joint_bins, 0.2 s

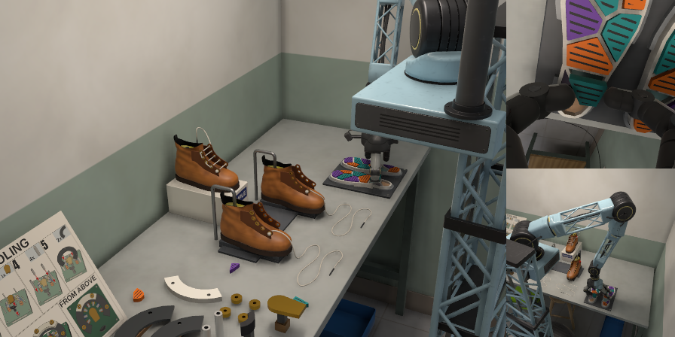R joints 57 67 8 130 27 -21 -10, 319 -304 43, 0 -5 -100, 35 -93 5, 28, tips 0 -28 158, 30 118 163, 0 23 160, -30 112 166. Torso joints 795. Camera -323 1329 945, 51 -74 -45, -83 -55 -3

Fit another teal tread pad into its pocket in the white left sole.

127 128 127 127 129 129 128 21 128 128 128 128 128 128 128 128 128 128 128 128 128
